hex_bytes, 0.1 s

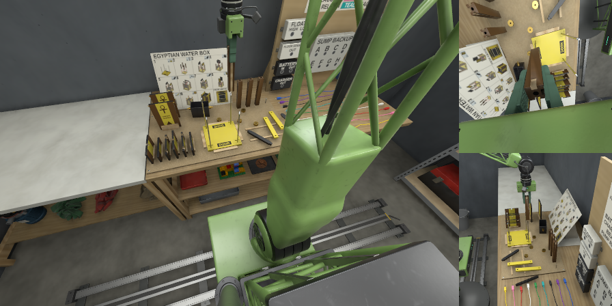R 7 264 633, 0 100 0, 25 0 -97, 23. Camera 599, 0 81 59, 100 0 0

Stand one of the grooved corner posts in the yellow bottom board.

7FF7FF842800800800E2B
